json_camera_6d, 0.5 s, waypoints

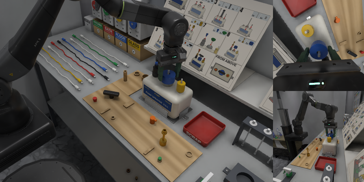R 134 -64 959, -2 76 65, -93 22 -28, 66. Base. Camera 1510, 1 -76 -65
{"arm": {"position": [0.134, -0.064, 0.959], "rotation": [0.361, 0.610, -0.705, -0.932, 0.223, -0.284], "gripper": 0.066}, "base": [0.000, 0.000, 0.000]}

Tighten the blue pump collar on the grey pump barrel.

{"arm": {"position": [0.134, -0.064, 0.959], "rotation": [0.363, 0.608, -0.706, -0.932, 0.229, -0.281], "gripper": 0.052}, "base": [0.000, 0.000, 0.000]}
